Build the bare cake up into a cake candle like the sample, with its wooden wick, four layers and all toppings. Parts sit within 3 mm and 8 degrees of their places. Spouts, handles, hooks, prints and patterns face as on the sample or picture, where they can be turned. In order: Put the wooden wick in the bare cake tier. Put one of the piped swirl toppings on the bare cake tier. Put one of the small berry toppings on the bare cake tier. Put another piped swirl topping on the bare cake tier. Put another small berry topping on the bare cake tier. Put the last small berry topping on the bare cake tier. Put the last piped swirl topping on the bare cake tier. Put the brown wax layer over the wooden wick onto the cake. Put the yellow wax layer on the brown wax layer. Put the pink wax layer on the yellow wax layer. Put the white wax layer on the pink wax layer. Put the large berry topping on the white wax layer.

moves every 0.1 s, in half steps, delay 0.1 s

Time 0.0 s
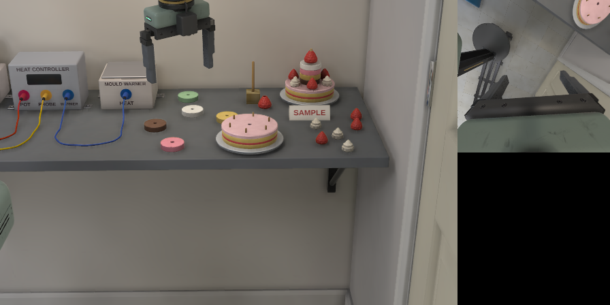C525 R479611574501600506584496554110e395524548

hold
B500500497
B500500489
B500500477
B500500465
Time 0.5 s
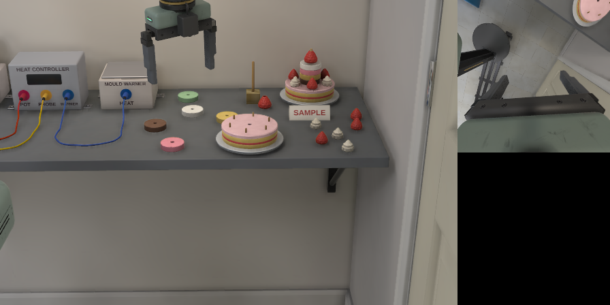C525 R480611570501600506586496551110e396524547

B500500455
B500500447
B500500439
B500500432
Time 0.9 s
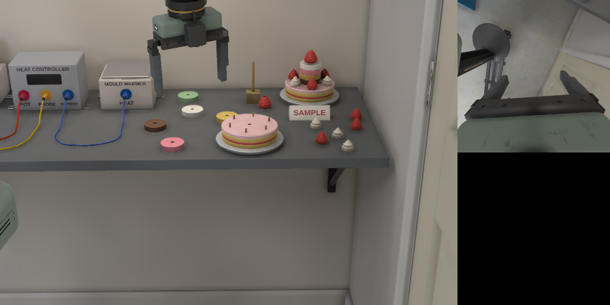C525 R486611552502600506593496537110e399524543

B500500428
B500500425
B500500423
B500500423
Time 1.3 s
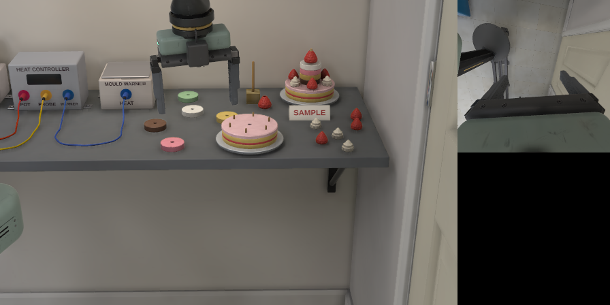C525 R488611526504600505599496514110e402524536

B500500426
B500500430
B500500435
B500500442
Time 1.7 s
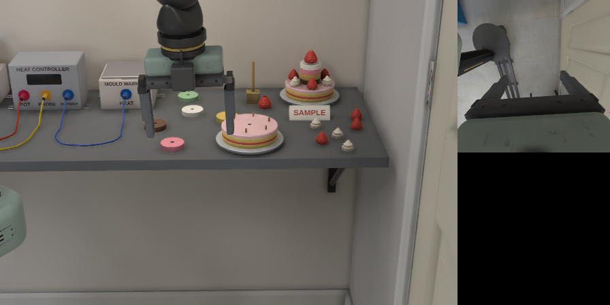C525 R485611500505600505600496492110e403524530

B500500451
B500500460
B500500471
B500500482
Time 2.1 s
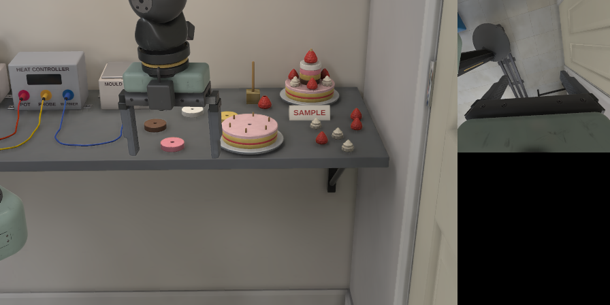C525 R481611486505600504598496480110e403524526

hold
hold
hold
B500500499 E509499
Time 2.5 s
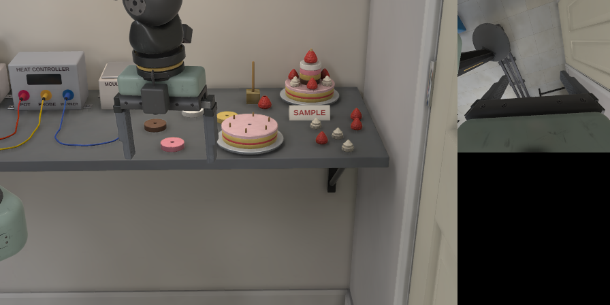C525 R480611485505600504598496479110e403524525

E533495
E565489
E594485
E608483
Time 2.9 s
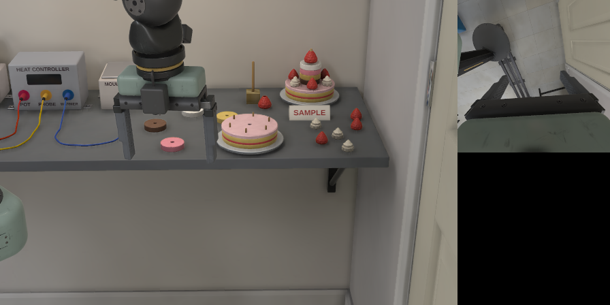C525 R480611485505600504598496478110e403524525

E602484
E577487
hold
hold
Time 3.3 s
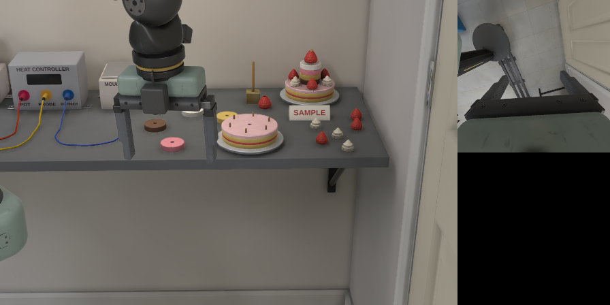C525 R480611485505600504598496478110e403524525

hold
hold
hold
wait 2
R500504500
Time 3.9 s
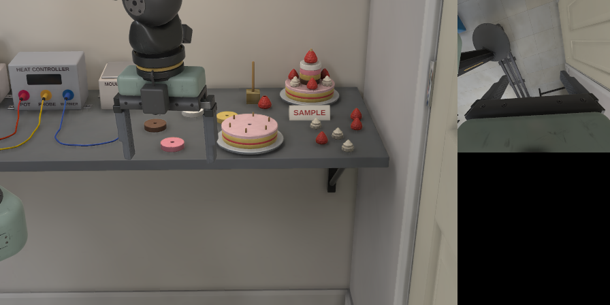C525 R480611485505600504598496478110e403524525

R500514500e500514500
R500528500e500530500
R500540500e500540500
R500550500e503542500
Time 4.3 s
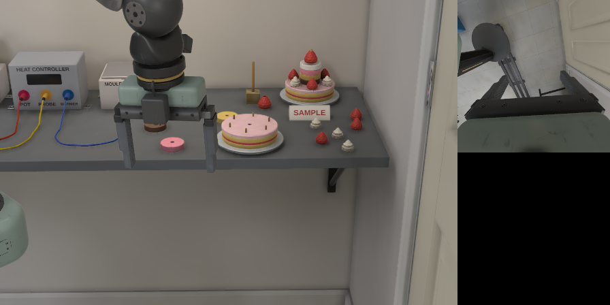C525 R480616485505600504598496478110e403527525

R500550500e503542500
R500544500e501540498
R500538500e500538500
R500536500e500538500
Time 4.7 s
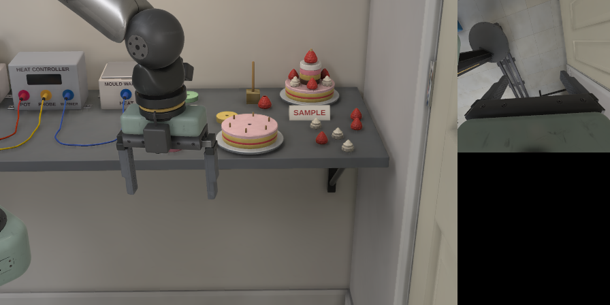C525 R480626485505600504598496478110e404536525

R500534500e499538502
R498536499e498540499
R500532500e497540500
R500520500e496530502
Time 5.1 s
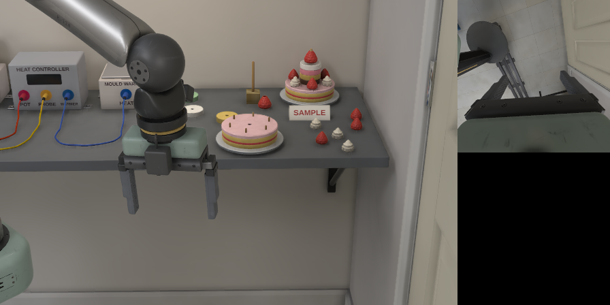C525 R480635484505600504598496478110e403547525

hold
hold
R500500500
hold
